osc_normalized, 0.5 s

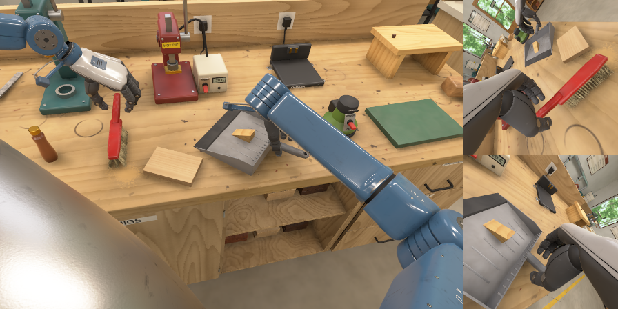R 763 -2 62, 4 -25 -97, 99 12 1, 52, tips 21 31 177, 30 104 178, 5 103 178, -18 103 173, -37 100 155. L 581 509 79, 14 17 -98, -61 79 5, 50, tips 21 -30 176, 30 -101 178, 5 -102 178, -18 -101 172, -38 -98 155. Camera 127 -165 706, 59 31 -75, 53 -85 6

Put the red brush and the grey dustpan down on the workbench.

[-0.121, -0.104, 0.587, 0.000, 0.000, 0.000, 0.08, -0.002, -0.010, 0.000, 0.001, 0.002, 0.000, 0.000, 0.009, 0.000, 0.000, 0.011, 0.000, -0.007, 0.035, -0.002, -0.122, -0.116, 0.587, 0.000, 0.000, 0.000, 0.08, 0.005, 0.014, 0.000, 0.003, -0.020, 0.000, 0.000, -0.016, 0.000, 0.000, -0.017, 0.000, -0.003, -0.025, 0.003]
